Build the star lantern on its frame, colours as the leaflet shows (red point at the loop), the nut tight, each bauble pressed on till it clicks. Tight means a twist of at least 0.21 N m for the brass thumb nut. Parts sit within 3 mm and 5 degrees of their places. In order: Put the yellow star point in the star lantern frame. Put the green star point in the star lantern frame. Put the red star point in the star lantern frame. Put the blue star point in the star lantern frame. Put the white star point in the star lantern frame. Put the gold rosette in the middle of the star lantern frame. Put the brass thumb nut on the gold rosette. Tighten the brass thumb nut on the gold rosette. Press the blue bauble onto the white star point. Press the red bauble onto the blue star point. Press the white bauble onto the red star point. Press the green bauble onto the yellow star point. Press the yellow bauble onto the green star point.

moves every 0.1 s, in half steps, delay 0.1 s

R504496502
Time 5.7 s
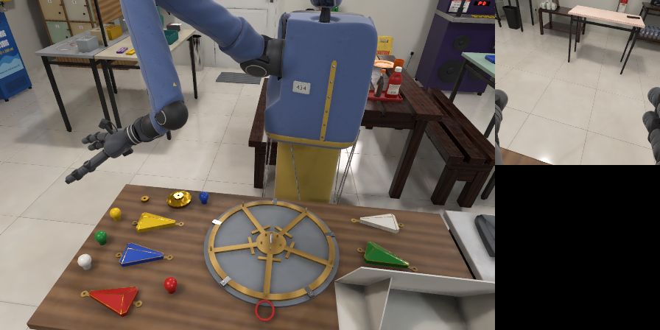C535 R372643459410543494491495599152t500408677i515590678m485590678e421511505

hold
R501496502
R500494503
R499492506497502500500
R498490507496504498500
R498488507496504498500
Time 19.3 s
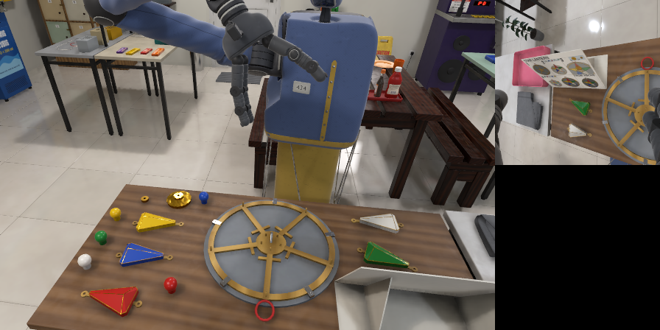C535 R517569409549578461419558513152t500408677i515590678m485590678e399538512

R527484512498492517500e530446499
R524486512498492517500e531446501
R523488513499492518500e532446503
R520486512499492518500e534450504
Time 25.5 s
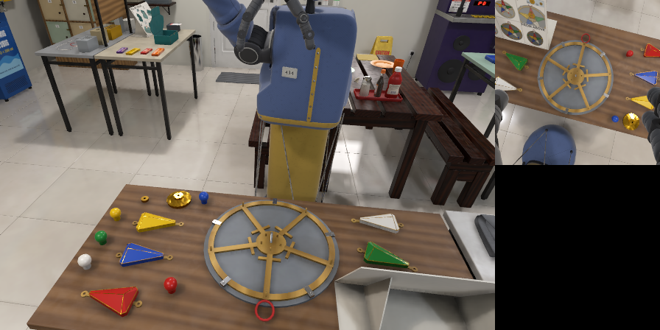C535 R516557461502593463400501496152t500411677i515588679m485588679e435481568

R439584497499528493500t500510499i500490499m500490499e444544490
R429598497499534493500t500508499i500490499m500490499e441548493
R428602498499536493500t500507500i500489500m500489500e441552490
R428604498499536493500t500506500i500488500m500488500e442556487
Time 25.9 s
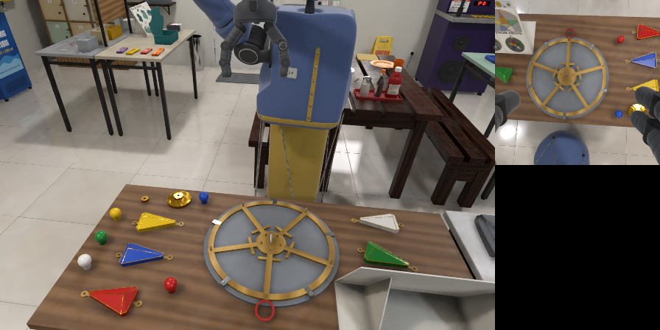C535 R502576460499593463402506518125t500424676i515572678m485572678e425490566

R430602498498536494500t500506500i500487500m500487500e443558489
R428604498497536492500t500507500i500488500m500488500e443562489
R428602498497534492500t500508500i500488500m500488500e444562490
R426602497497536492500t500508500i500488500m500488500e447564491
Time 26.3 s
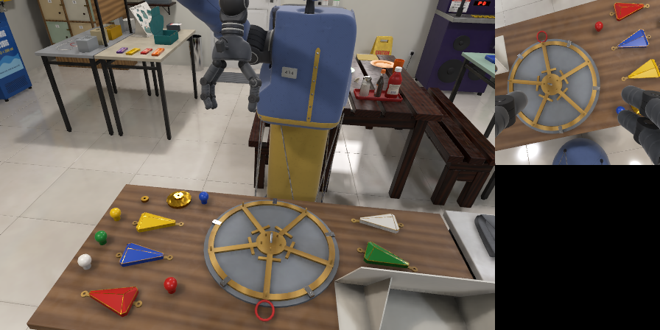C535 R486599459495593463411513544103t500432677i515558678m485558678e413502564

R426606497497536492500t500509500i500489500m500489500e450566491
R428602498497536492500t500509500i500495500m500495500e451568495
R428602498497536492500t500510500i500497500m500497500e451570495
R426604497497534492500t500510500e452572497
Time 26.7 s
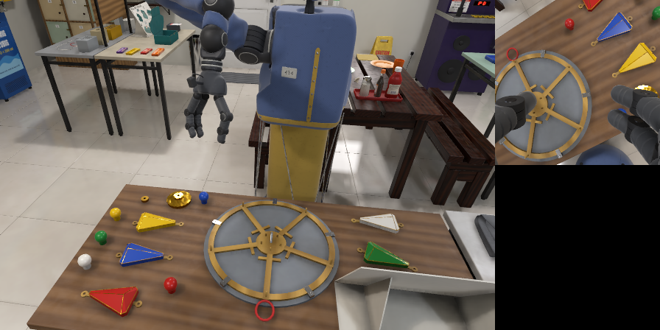C535 R469623459491593463427519566082t500443677i515547678m485547678e402515562

R426604497495536494500t500499500i500498500m500498500e455572497
R425604498495536494500t500502500i500495500m500495500e458574498
R426602497498536491500t500503500i500499500m500499500e457576500
R426600497503536488500t500506500i500498500m500498500e463570501
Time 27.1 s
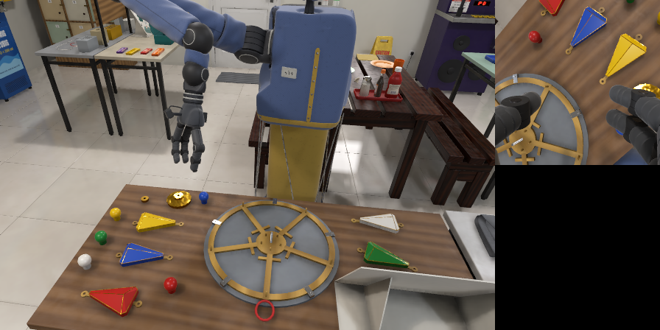C535 R452646458487593464449525582074t500447677i515544678m485544678e393530560

R425602495509534485500t500511499i500494499m500494499e470566498
R424602493518536484500t500501500i500501500m500501500e477564487
R427600494525536480500t500499500e486564473
R427598494530536479500t500497500e495558461
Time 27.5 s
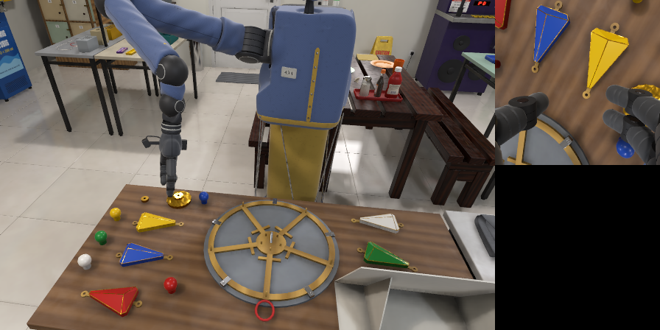C535 R435670457490597478476519595065t500455676i515542678m485542678e387544559

R434590493529532482500
R451566495521524488500e501554462
R469540499514516495500i500501500m500501500e496554475
R486514501506508498500e496536488
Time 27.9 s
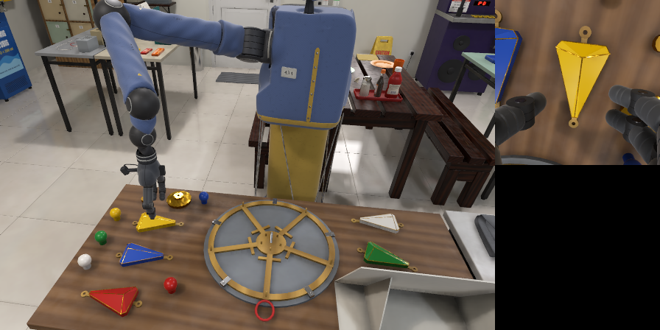C535 R422688455500600499499501600069t500453676i515545678m485545678e387556550

R498500501
hold
hold
hold
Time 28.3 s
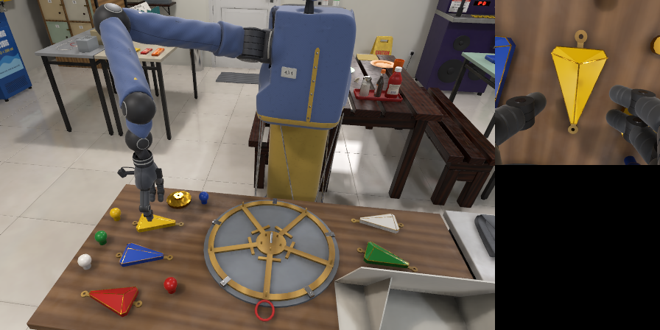C535 R421689456500600500501500600070t500453676i515545678m485545678e386560549

R503498500
Rt500503500i500501500m500491500
hold
Rm500492500
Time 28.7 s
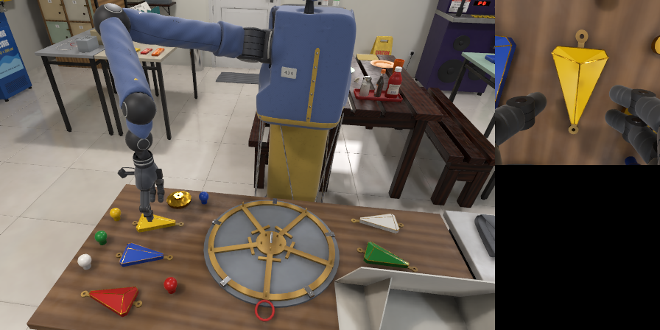C535 R421689456500600500501500600067t500454676i515545678m485542678e386560549

Rm500495500
hold
hold
hold
hold
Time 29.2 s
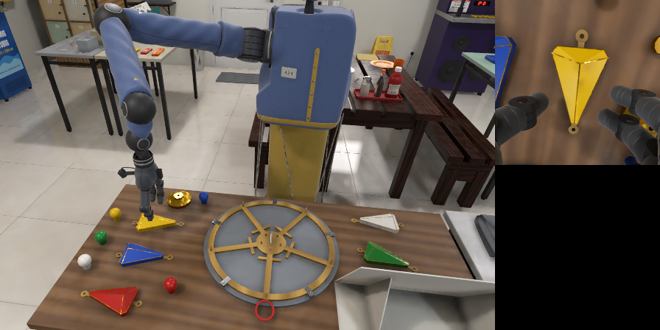C535 R421689456500600500501500600062t500456676i515546678m485535678e386560549

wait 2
R502510503
R504528505500502500500e492538496
R504548505500504500500e489558493
R502558503e493554491
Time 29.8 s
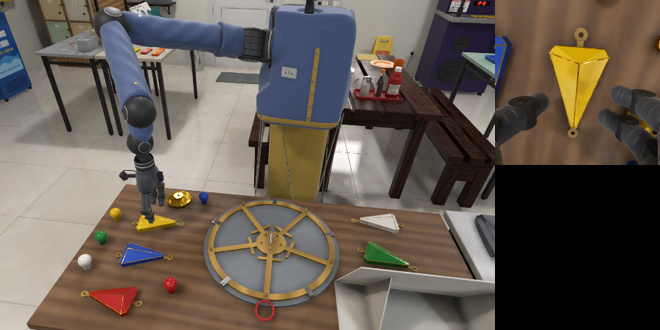C535 R421692456500600500502500600062t500456676i515546678m485535678e385563549

R503548500
R503532500
R504516502
hold
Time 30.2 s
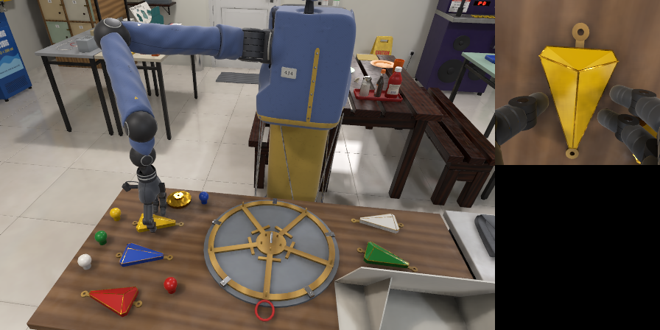C535 R421704456500600501503499600062t500456676i515546678m485535678e385571547

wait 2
R501496502
hold
R501496502
R501494502
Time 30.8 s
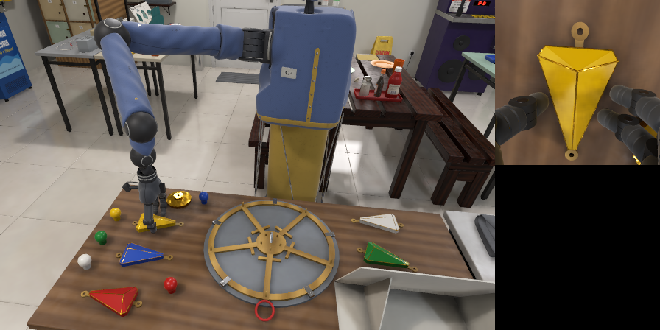C535 R422704456500600500503500600062t500456676i515546678m485535678e384571547

hold
R501496502
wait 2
R503500500
R503502500
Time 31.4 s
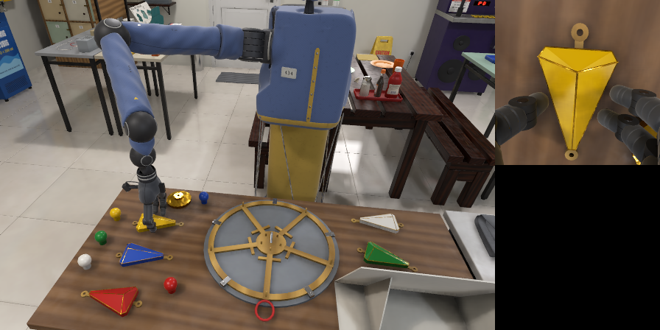C535 R421704456500600500503500600062t500456676i515546678m485535678e384571547

R501504502
R501506502
R501506502
R501496502i500501500
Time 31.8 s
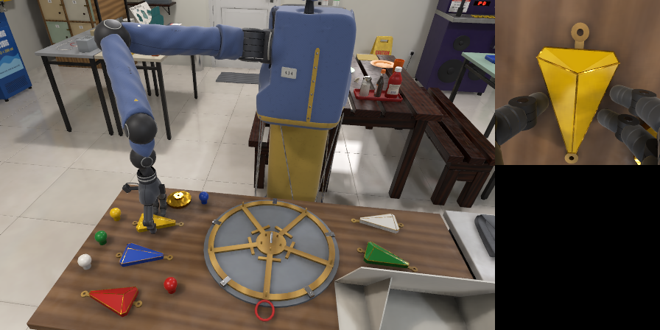C535 R421705456500600500503500600062t500456676i515546678m485535678e384572547

Ri500502501
Ri500501500
hold
R504498502
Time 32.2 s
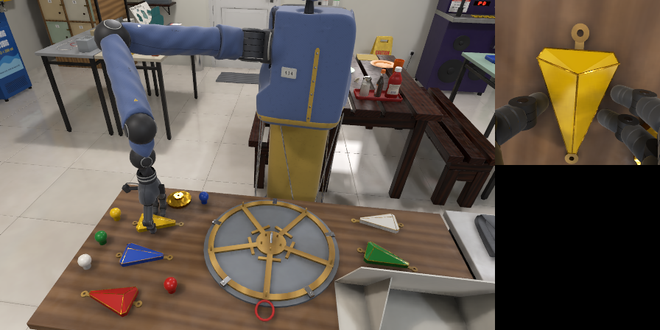C535 R421705456500600500503500600063t500456676i515547678m485535678e384572547

hold
Rt500511500i500502500m500502500
Ri500491500m500494501
Rt500510500
Rt500505500i500491500
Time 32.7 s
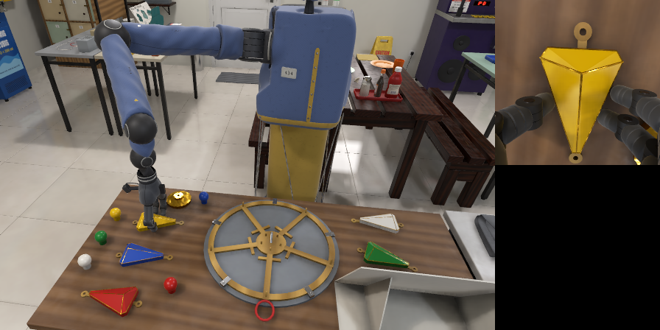C535 R421705456500600500503500600052t500464677i515544678m485534678e384572547

Rt500506500i500491500
Rt500509500i500491500
Rt500512499i500490499
Rt500514497i500488498
Rt500515495
Rt500514495i500488498
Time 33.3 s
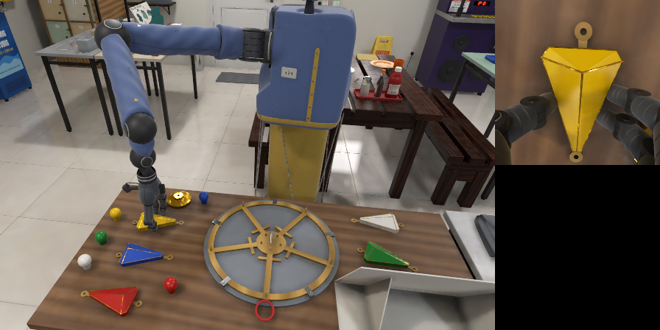C535 R421705456500600500503500600048t500467678i515541679m485533679e385572547

hold
hold
hold
R504482502498502501500
R510458500494502502500
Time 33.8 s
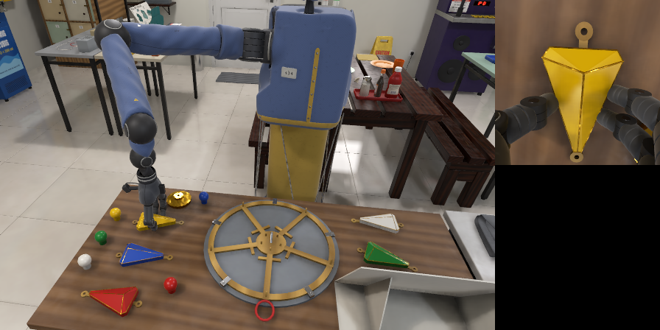C535 R421705456500600500503500600047t500468677i515542679m485533679e385572546

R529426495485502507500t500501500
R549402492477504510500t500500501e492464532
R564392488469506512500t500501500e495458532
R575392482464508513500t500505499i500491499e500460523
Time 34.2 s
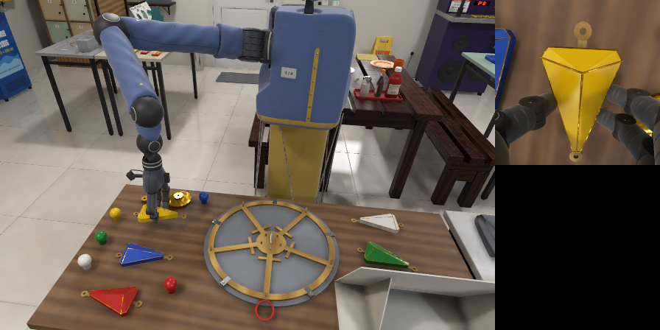C535 R427691455496599490505510599049t500465677i515540679m485532680e383566552

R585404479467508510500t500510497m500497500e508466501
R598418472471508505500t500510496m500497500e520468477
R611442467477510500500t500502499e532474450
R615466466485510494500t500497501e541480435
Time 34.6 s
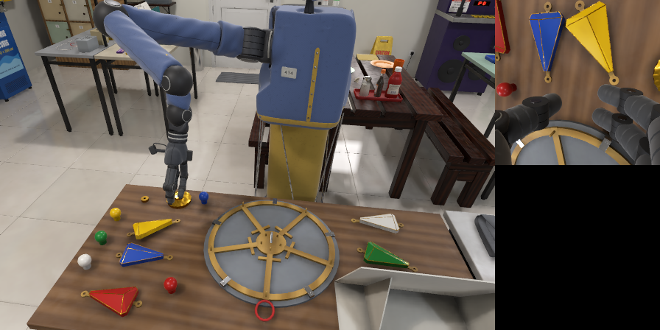C535 R444670449488593466509535593035t500472675i515532678m485528679e385557552

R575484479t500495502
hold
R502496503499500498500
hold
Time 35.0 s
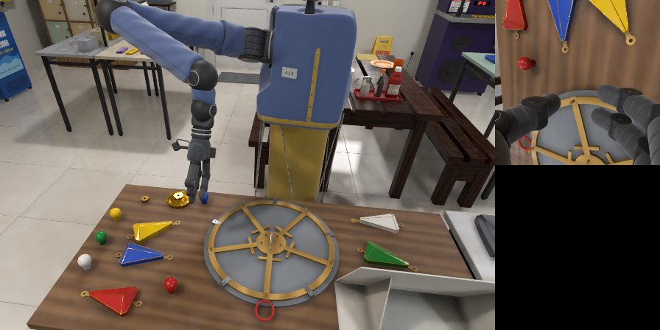C535 R460666444488591461514540590038t500469676i515531678m485527679e392553543

hold
R500480503t500495500i500504500m500508499
R486464508501500502500t500486500i500512500m500516499
R448464525501502504500t500485500i500514500m500517499
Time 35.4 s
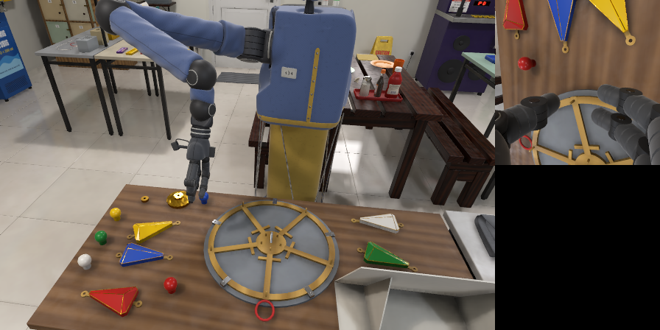C535 R460664444489591461515541590040t500468676i515532678m485529679e391553543

R411476542502502506500e457508579
R390488550505502506500e450516595
R384494552508502504500e456524593
R386498548514502499500e461528586
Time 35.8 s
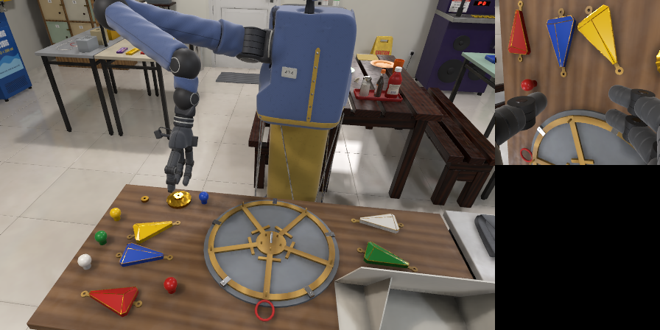C535 R446659450486591462514540590068t500454676i515544678m485544678e384553559

R396496543521500494500e470524569
R422496533519500492500e482518545
R450496521514500495500e491510525
R477496510
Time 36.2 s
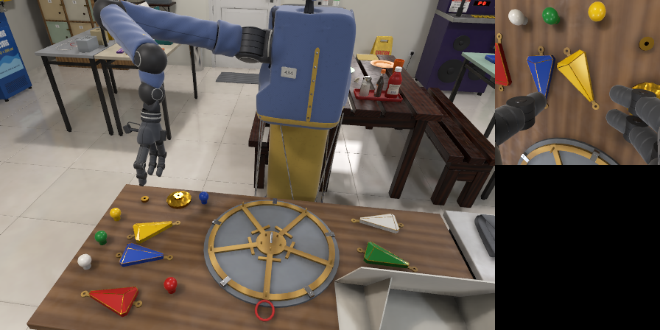C535 R420659461489596474515528595070t500453676i515545678m485545678e377558575

hold
hold
hold
hold
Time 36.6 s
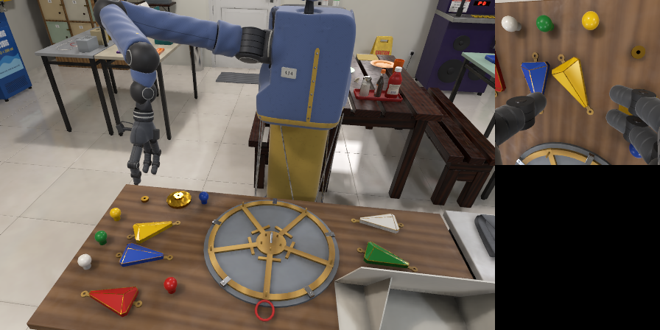C535 R417659462490597476516525596070t500453676i515545678m485545678e376558576

hold
R504512495504492502500
R508530484510482503500
R511558469516466501500
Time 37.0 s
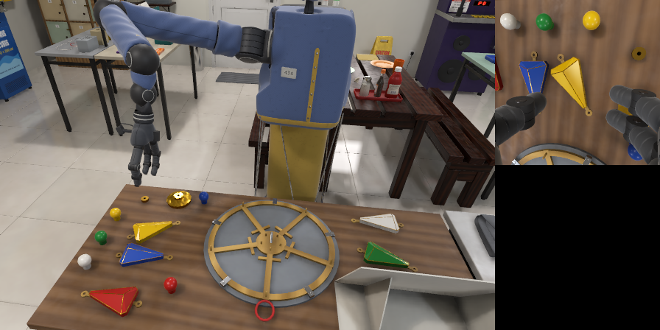C535 R417662462490597478511523597070t500453676i515545678m485545678e377558575

R513580455521452501500e525512415
R512592450524446499500e534516397
R513588452524446494500e538520399
R511566466518460494500
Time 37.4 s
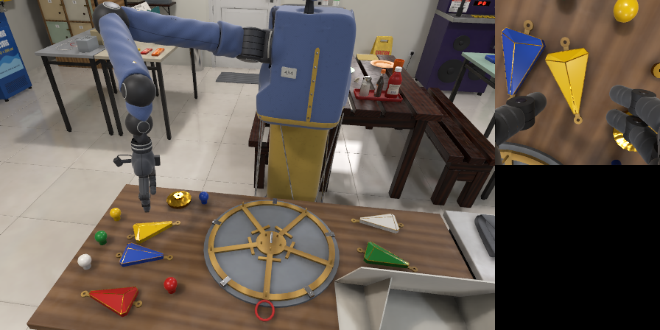C535 R419680452496600493476506597070t500453676i515546678m485545678e383560556

R507540479510474497500
R505514494503488498500
hold
R501496502
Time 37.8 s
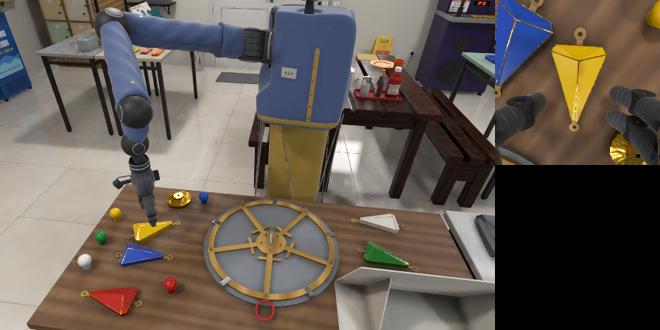C535 R420688448500600500460500592070t500453676i515546678m485545678e388562544

hold
hold
hold
Rt500503500i500501500m500491500
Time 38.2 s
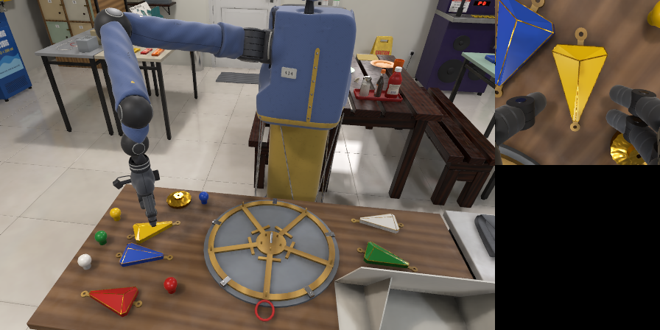C535 R420688448500600500460500592070t500453676i515546678m485545678e388562544

hold
Rm500491500
Rm500495500
hold
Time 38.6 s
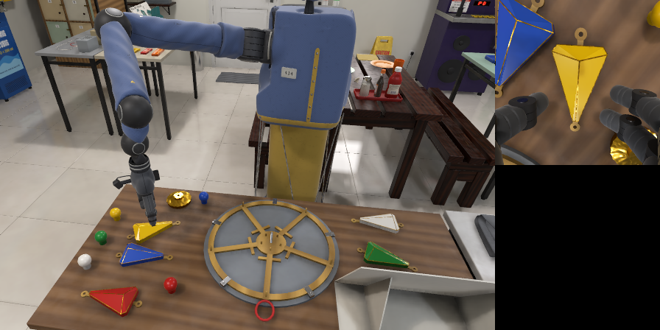C535 R420688448500600500460500592063t500456676i515546678m485537678e388562544

hold
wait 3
R501514502
R498532501
R498552501
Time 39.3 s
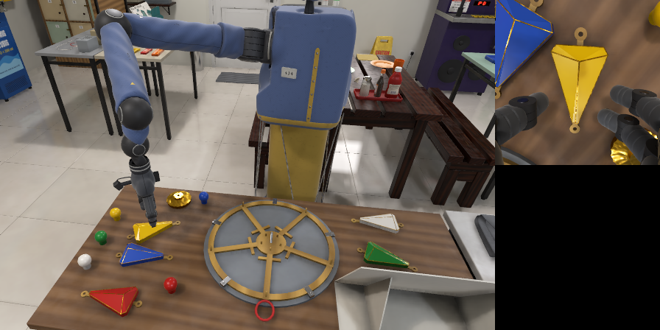C535 R420689448500600500460500592062t500456676i515546678m485535678e388563544

R500562500
R501556502
R503538500e503520488
R501516502
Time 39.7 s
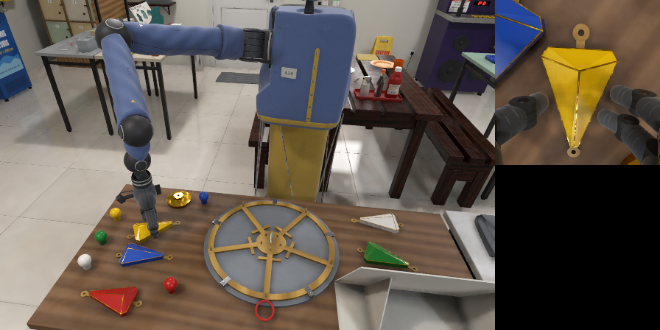C535 R420703448500600500460500592062t500456676i515546678m485535678e388570541

R502502503
hold
hold
Rt500511500i500492500m500493500
hold
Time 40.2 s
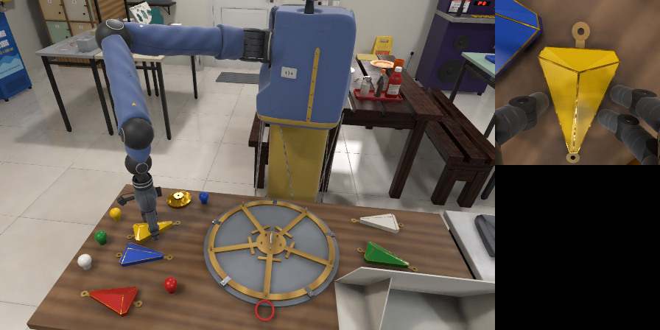C535 R420705448500600500460500592062t500456676i515546678m485535678e388570540

Rt500510500i500492500
Rt500507500i500492501
Rt500511499i500492500m500497500
Rt500513498i500491499
Rt500514497i500489498
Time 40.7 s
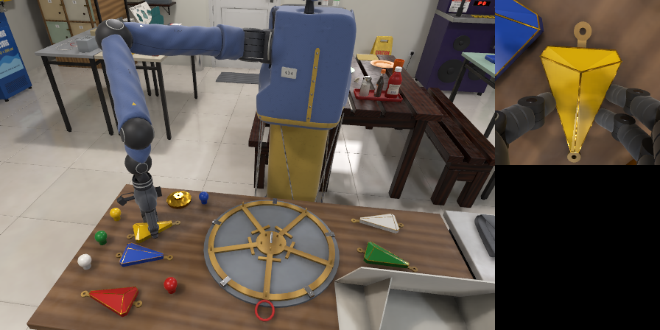C535 R420705448500600500460500592048t500465678i515540679m485531679e388570540

Rt500516496
R501498502t500516495
hold
hold
hold
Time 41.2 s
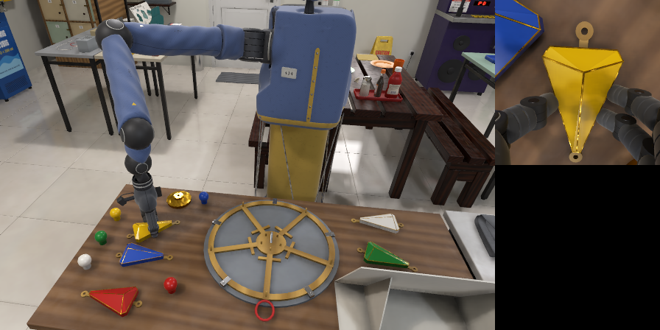C535 R420705448500600500460500592047t500468677i515542679m485533679e388570540

R504480502498500501500
R510458500497502502500
R528426496486504505500
R549404495475508510500
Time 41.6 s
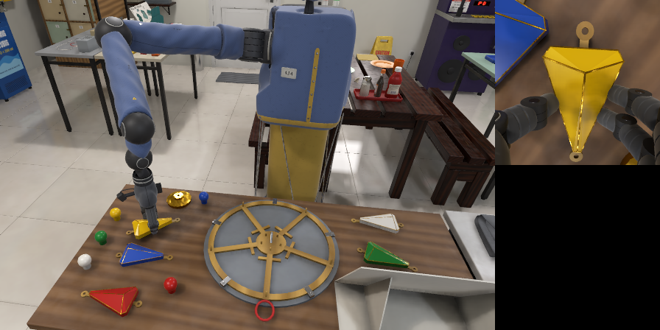C535 R421699447499600497461502592047t500468676i515542679m485533679e388569542

R565392492467512513500e489460539
R575394489464514513500e497460528
R588404482465516507500e506468508
R598420479468518502500e516472488
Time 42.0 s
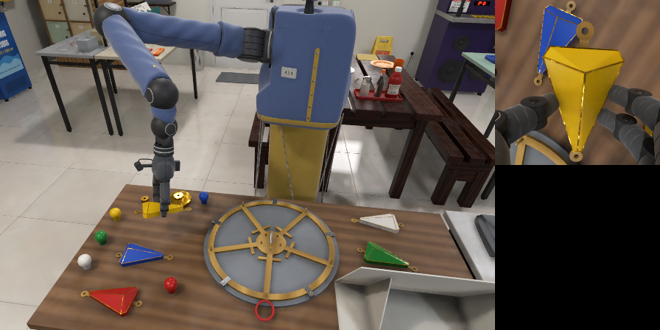C535 R435676444489596473469523592047t500468676i515542679m485533679e386559550

R613444476476518496500e528476461
R623464473484520489500e539482439
R625482471491520485500e546490429
R628494472494520482500e549496426
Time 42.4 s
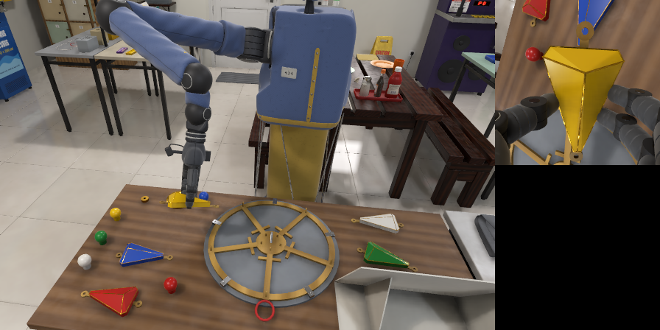C535 R460666438488591460484538591047t500468676i515542679m485533679e392553542

R629498470495520481500e552504424
R629498470497520480500e555508424
R628496472497520480500e558508427
R629498470497520480500e560510428
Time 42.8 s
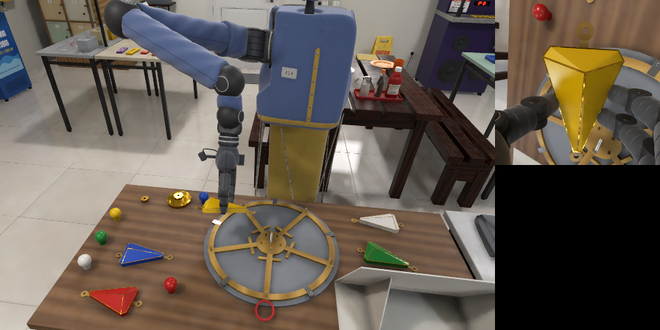C535 R484666432493591458502542591047t500468676i515542679m485533679e405552524

R629498470497520480500e564514430
R629502470500520480500e572516429
R626514470509520483500e582522423
R621526469520520487500e596528418
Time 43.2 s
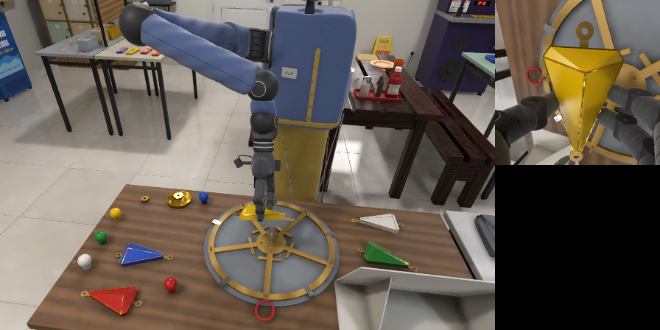C535 R515667425501591459525539588047t500468676i515542679m485534679e422553507

R610546472532518493500e615534413
R600560473542518495500e626544415
R586570476542516498500
R571576480538512501500
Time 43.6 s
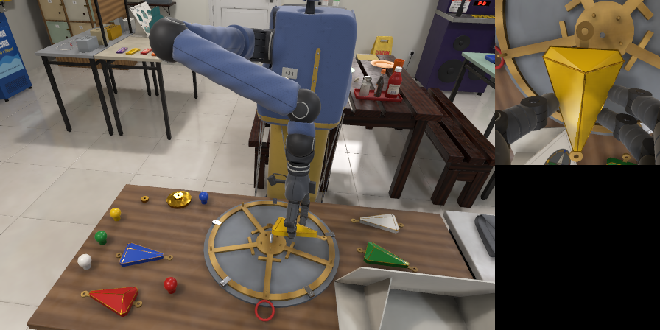C535 R536676419501598481539518591047t500468676i515542679m485534679e447559489

R545566490524508502500e590542456
R520548497508504501500e551506481
R504524502e522496493
hold
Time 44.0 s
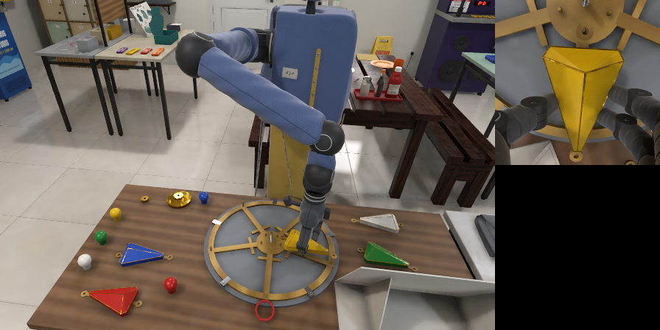C535 R546692417500600501545500589047t500468676i515542679m485534679e466567479

hold
hold
R503498500500500500500
hold
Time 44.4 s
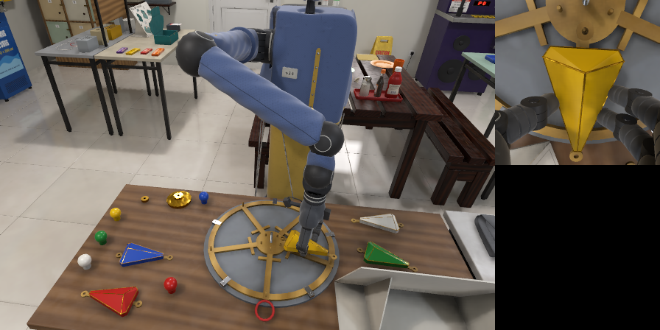C535 R546692417500600500545500590047t500468676i515542679m485534679e466566479

R501498502
R498504501502500499500
R497508502503500498500
R497508502503500498500
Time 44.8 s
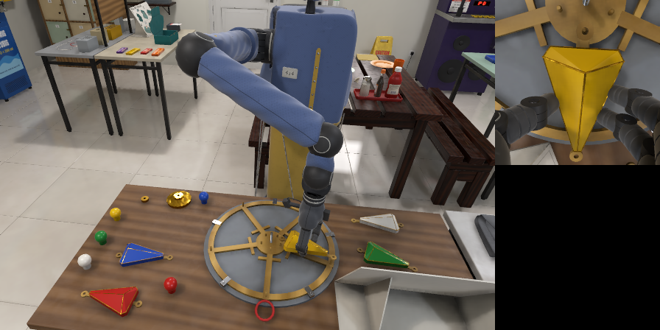C535 R545693417501600501545499589047t500468676i515542679m485534679e466567479

R500504503503498498500
hold
R502502503
R501510502
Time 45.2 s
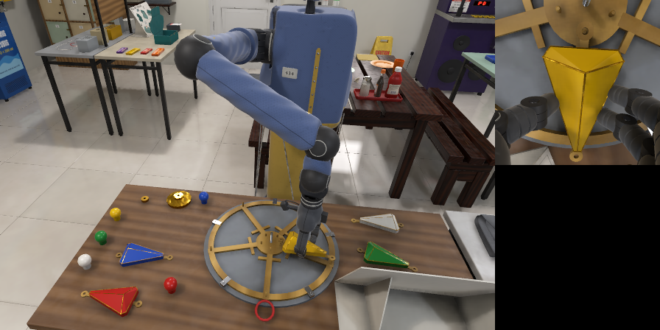C535 R545694417502600503544497590047t500468676i515542679m485534679e465568479

R501512502
R501506502
hold
hold
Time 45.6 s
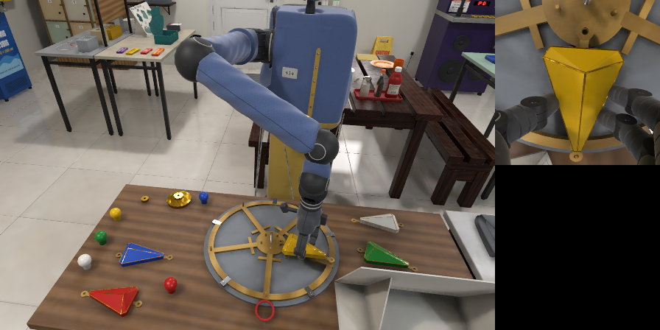C535 R545697417502600503544497590047t500468676i515542679m485534679e465570479

R504500502500502500500
R504504502
R501512502
R501516502
R501514502
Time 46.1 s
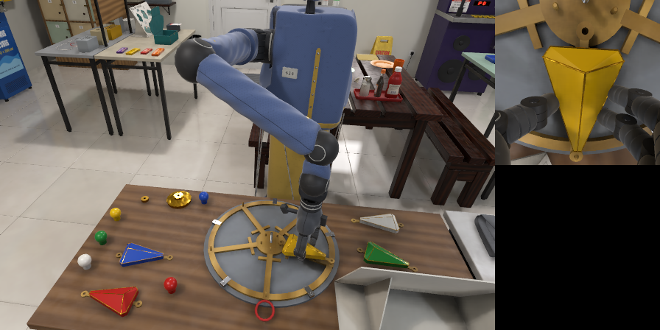C535 R545698417502600503545496589047t500468676i515542679m485534679e465571478

R501510502
hold
hold
Rt500489500i500503500m500502498
